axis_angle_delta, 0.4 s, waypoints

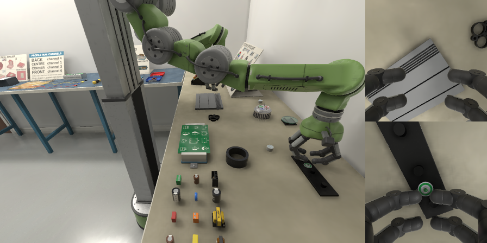R 600 -366 19, -1 0 -100, -94 34 1, 8, tips 18 -12 130, 18 12 130, -18 12 130, -18 -12 130. L 351 65 105, 0 1 -100, -60 -80 -1, 47, tips 18 32 131, 18 -31 131, -18 -31 131, -18 32 131. Base. Camera 273 -784 413, -12 85 -51, 99 9 -8

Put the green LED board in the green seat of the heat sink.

right position: -0.1 0.0 -1.2; rotation: -0.16 -0.99 0.03 0.2; gripper: 0.9; thumb: 0.0 0.0 0.0; index: 0.0 0.0 0.0; middle: 0.0 0.0 0.0; ring: 0.0 0.0 0.0
left position: 0.0 0.0 0.0; gripper: 4.8; thumb: 0.0 0.0 0.1; index: 0.0 0.0 0.0; middle: 0.0 0.0 0.0; ring: 0.0 0.0 0.0
